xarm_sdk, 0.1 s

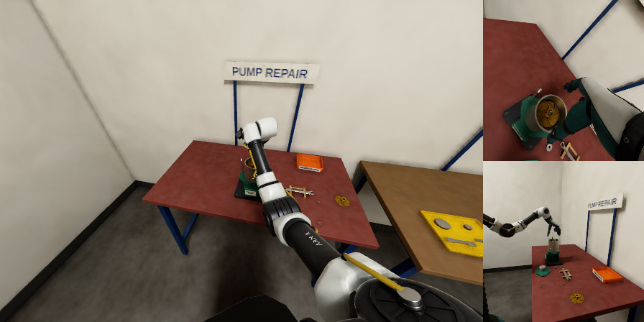R 648 -339 261, -1 -1 -100, 98 -21 0, 96, tips 15 -12 123, 23 106 124, 7 106 125, -10 40 66, -22 39 59. Base. Camera 74 -37 733, 73 -30 -62, -38 -92 0
arm.set_servo_cartesian([647.7, -339.3, 260.6, -179.7, 0.6, 78.1])
arm.set_gripper_position(850)
arm.move_thumb(14.6, -12.4, 122.9)
arm.move_index(23.3, 105.6, 124.2)
arm.move_middle(6.7, 106.3, 125.3)
arm.move_ring(-9.8, 40.3, 66.0)
arm.move_little(-21.7, 39.2, 59.1)
base.move(0.0, 0.0, 0.0)

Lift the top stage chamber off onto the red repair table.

arm.set_servo_cartesian([647.7, -339.9, 254.2, -179.9, 0.6, 78.0])
arm.move_thumb(14.6, -12.7, 122.9)
arm.move_ring(-9.9, 40.2, 66.1)
arm.move_little(-21.5, 39.2, 59.1)
base.move(0.1, 0.0, 0.0)
